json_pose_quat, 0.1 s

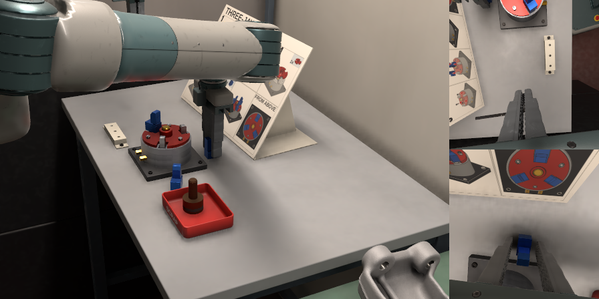R 622 104 25, -1 0 -100, -21 -98 0, 42. L 576 368 225, 0 -1 -100, -99 14 0, 4. Base. Camera -148 -961 735, 53 70 -48, 80 -60 1
{"right": {"position": [0.622, 0.104, 0.025], "rotation": [0.001, 0.994, -0.107, -0.004], "gripper": 0.042}, "left": {"position": [0.576, 0.368, 0.225], "rotation": [0.003, 0.657, -0.754, 0.002], "gripper": 0.004}, "base": [0.000, 0.000, 0.000]}

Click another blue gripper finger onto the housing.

{"right": {"position": [0.621, 0.104, 0.021], "rotation": [0.000, 0.994, -0.106, -0.001]}, "left": {"position": [0.576, 0.368, 0.226], "gripper": 0.000}}
